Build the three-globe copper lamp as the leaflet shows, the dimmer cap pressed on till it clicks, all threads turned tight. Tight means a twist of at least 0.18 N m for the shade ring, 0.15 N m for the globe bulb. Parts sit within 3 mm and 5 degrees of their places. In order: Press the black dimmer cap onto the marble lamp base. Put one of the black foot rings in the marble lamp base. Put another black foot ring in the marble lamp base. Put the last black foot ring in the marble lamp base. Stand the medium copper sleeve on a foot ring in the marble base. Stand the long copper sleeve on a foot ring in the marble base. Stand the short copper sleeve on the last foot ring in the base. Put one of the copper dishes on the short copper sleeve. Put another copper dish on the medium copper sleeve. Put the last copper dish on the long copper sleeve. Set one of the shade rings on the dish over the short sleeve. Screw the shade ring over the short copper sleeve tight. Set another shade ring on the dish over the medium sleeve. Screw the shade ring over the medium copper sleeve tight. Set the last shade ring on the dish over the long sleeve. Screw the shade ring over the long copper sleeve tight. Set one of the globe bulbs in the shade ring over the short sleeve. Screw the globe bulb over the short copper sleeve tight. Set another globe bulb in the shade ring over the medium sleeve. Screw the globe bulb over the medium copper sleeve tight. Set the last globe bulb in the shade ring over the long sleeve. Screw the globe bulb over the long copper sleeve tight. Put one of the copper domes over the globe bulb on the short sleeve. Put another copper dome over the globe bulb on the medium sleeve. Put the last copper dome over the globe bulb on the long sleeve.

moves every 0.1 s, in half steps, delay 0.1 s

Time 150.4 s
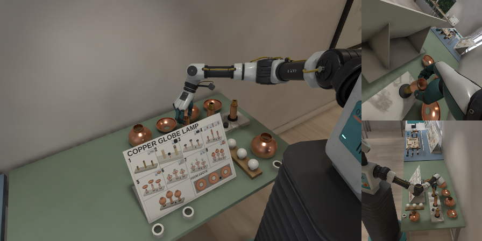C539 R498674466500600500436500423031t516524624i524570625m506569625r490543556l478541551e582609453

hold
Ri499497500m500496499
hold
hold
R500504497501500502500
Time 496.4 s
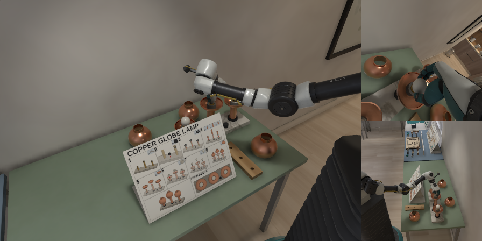C539 R531656484500600501556500583036t515518624i524569626m506570625r490542556l478542551e586617417

Rt501503500i500498500m500498500
R501494496498502499500t500498500i500502500m500501500
R499496494500476500500t500497500i500503500m500503500
R501496496500454500500t501494499i500508499m500508499r500500501l500500501
R504496495500432500500t501495500i499509499m500508499r500500503l500499504
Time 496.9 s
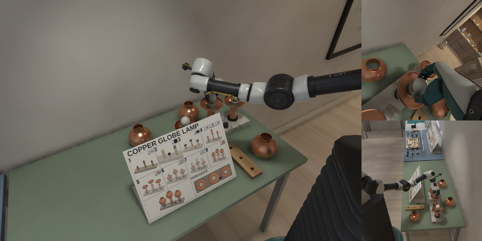C539 R531656484500600500562500579043t514515624i524573626m506573626r490542556l478542551e581609418

R504496498500420500500t501500500r500499504l501497504
R502498497500408500500i500502500m500501500r500498507l500499504
R501496498500392500500t500503500i500499500l500500503
R501496498500380500500r500500503l500500503
R501496498500374500500r500500502
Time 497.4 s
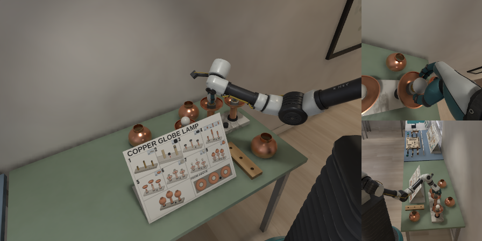C539 R531656484500600500490500599050t515514624i524579625m506579625r490540564l478540556e598629419

R500496497500374500500r500500502l501500502
R501496496500374500500
R501494496499378502500
R501494496497386500500l500499501
R501494498497392500500
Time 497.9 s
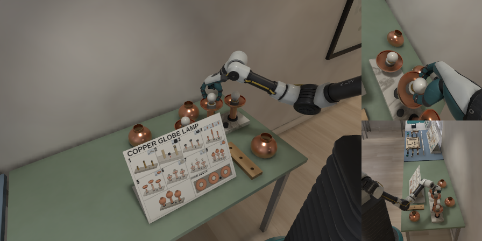C539 R531656484501600501409501541049t515515624i524579625m506579625r490540566l479540559e618631435

R500496497497398500500
R501496498496402502500
R500494497497408500500t500505500i500495500m500495500
R501494498499422502500
R501494496499440502500i500495500m500495500
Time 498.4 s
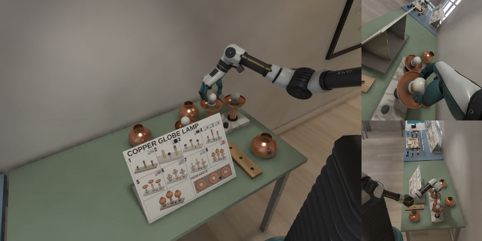C539 R531656484501600501408501461045t515517624i524577625m506576625r490540566l478539560e613618443

R504494495500466500500t500499500i500496500m500495500
R502494494500490500500i500496500m500495500
R502496497500516500500t499499500i500496500m500495500
R504496498500540500500i500496500m500501500
R506496499501566498500t500502500i500501500m500499500
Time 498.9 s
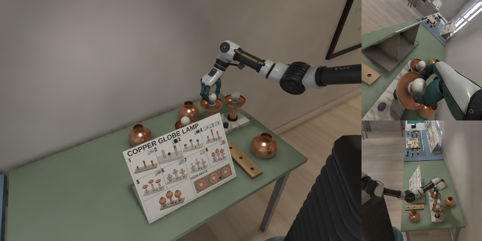C539 R530656484500600500414500448040t515515624i524571625m506570626r490540566l478539560e605612443

R504496498500584500500t501510499i499497499m500495498r500500499l501501499
R503496500502594501500t501518497i499493498m500490497r500500497l501500497
R502496497502598501500t501522496i499489498m500488496l501500497
R502496497502602501500r500500497l501500497
R502496497500608500500i498488498m499486496r500500497l501500497
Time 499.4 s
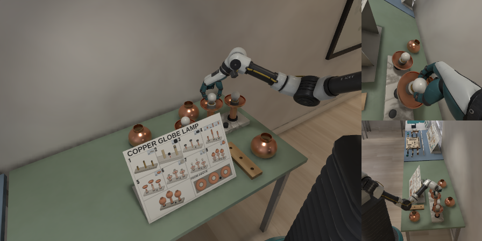C539 R531656484501600501402501519037t515519624i524571625m507571625r490540563l479539557e620625441

R501496498500616500500t502521495i498488497
R501496498500626500500r500500497l500500498
R502496497503628500500
R502496497501630498500r500501497l500501498
R502496497501630498500
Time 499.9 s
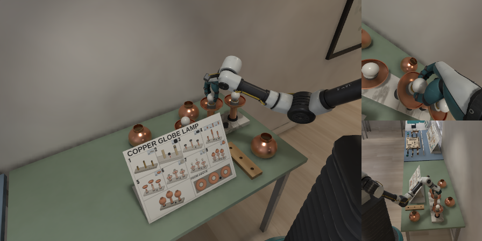C539 R531656484500600500464500593036t515519624i524570625m506570626r490540559l479539553e609633425

R504496495501618498500
R502496494501602498500t501522495i499490498m500489496r499501498l500501499
R502496494501590498500
R502494494501578498500
R502496494498564499500t502520496i499491498m500489496r500501499l500501499
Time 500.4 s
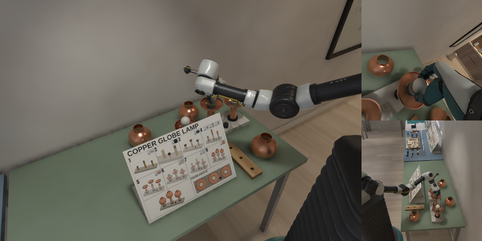C539 R531656484500600501551499586036t514518624i524570625m506570626r490542556l479541551e587619417

R502494494498538499500t501509499i499496499m500495499r500501500l500501500
Rt500499500i500501500m499500500r500500501l500500501
R501496496500488500500t500497500i500502500m500502500r500499500l500499501
R502496497500466500500t500495500i500504500m500504500
R502496497500442500500t501494500i500507500m501508499r500500502l501499502
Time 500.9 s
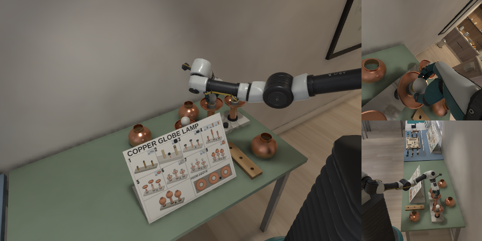C539 R531656484500600501565499576041t514516624i524573626m505573626r490541557l478541552e580608418

R502496497500426500500t501498500r500499502l501499504
R502498497498414499500t501501500m500503499r500499506l500499503
R504498498498400499500i500501500r500499504
R503496500500386500500m500499500l500500502
R501496498499376502500r500500502
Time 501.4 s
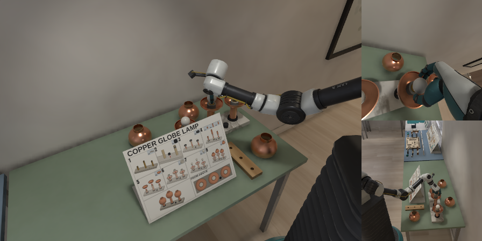C539 R531656484501600500501500600050t515514624i524579626m506579625r490540562l478540555e595627418

R500494497499372502500r500500502
R501494496499374502500r500500502l501500502
R501496496499374502500r500500502
R501496496499382502500r500500502l500500502
R500494497499392502500l500500501
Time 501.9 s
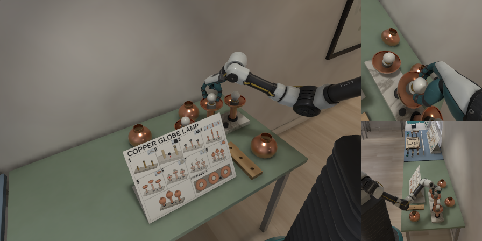C539 R531656484501600501413501549049t515514624i524579626m506579625r490540565l479540558e618631433

R500494497497398500500
R500494497497400500500
R501494498497404500500
R501494498497416500500t500505500i500495500m500495500
R502494497499430502500
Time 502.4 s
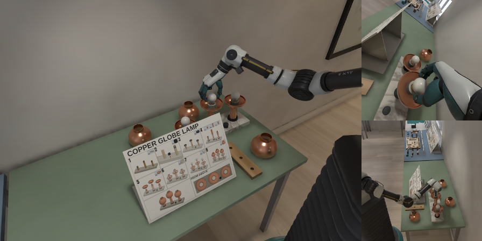C539 R531656484501600501406501467049t515515624i524579626m506579625r490540566l478540559e615619443

R502494494499452502500t500505500i500494500m500495500
Rt500499500i500494500m500495500
Ri500494500m500495500
Ri500497500m500495500
Rt500506499i499498499m500499499
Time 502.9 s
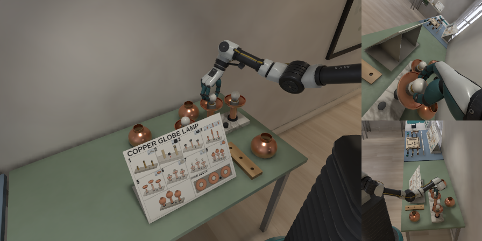C539 R530656484500600500418500442040t515516625i524571626m506571626r490540566l478540559e604611443

Rt501516497i499494498m500496498r500501498l501500499
Rt501523496i499490498m500492497r500500497l501500497
Rt501523495i499489497m500491497r500500497
Ri498488497m500489497r500500497l500500498
Rr500500497l500500498
R501492496r500500497l500500498
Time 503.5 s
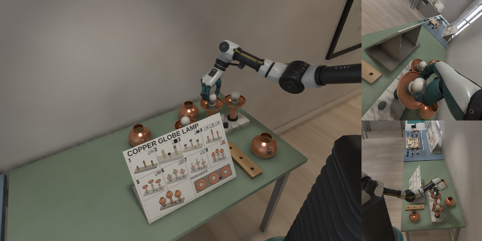C539 R531656484500600500418500443037t515519624i524570625m506571625r490540562l479540556e604611443

Rr500500497l501501498
hold
Rr500501497l500501498
hold
R502492497500502500500
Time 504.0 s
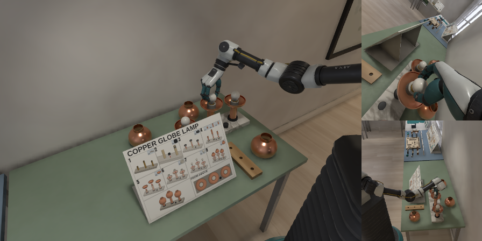C539 R531656484500600500418500443037t515519624i524570625m506570625r490541558l479541553e604611443

R502492497500518500500r499501499l500501499
R502492497501540498500
R502492497503564500500
R502494497502582501500r500501499l500500499
R502494497502594501500
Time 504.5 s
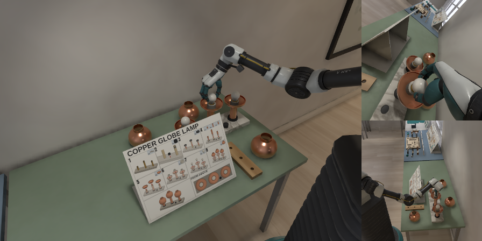C539 R530656484501600501405501470037t515519624i524570625m506570625r490542557l478542551e612617443

R502494497500598500500
R502494497500604500500
R502494497500610500500
R502494497502616501500
R502494497501624498500
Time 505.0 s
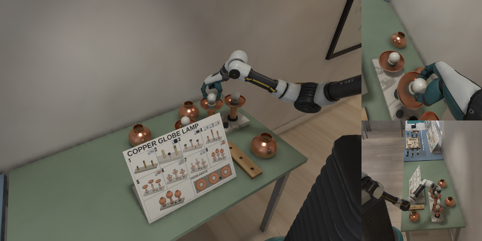C539 R531656484500600500415500553037t514519624i524570625m506571625r490542556l478542551e620630436

R502494497501626498500t503522495r500501500
R502494497501608498500
R504492498501580498500t508522496m499488496
R505492496501564498500
R507492498500564497500t513522495
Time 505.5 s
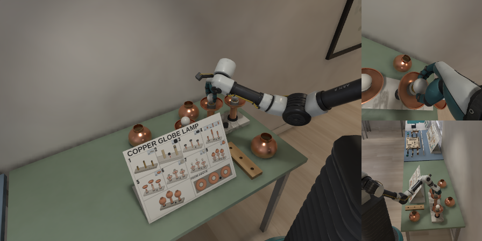C539 R530656484499600500485500599036t508519624i525569625m507571626r490543556l478542551e603632421

R504492495501566498500t515522495
R499492494501568498500
R496492495501568498500t517522495i498488497m499491497
R496492495500566500500
R495490496500564500500t519522495i498487497
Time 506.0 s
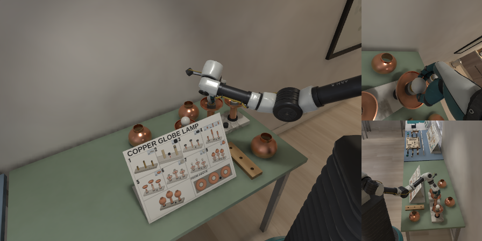C539 R532656484501600501538499592032t507521623i525570625m506568625r490543556l478542551e591623417

R492490497500560500500
R491490498499550502500t510519496i498489497
R491492498499530502500
Rt513515497i497488497m501496498
R491490498
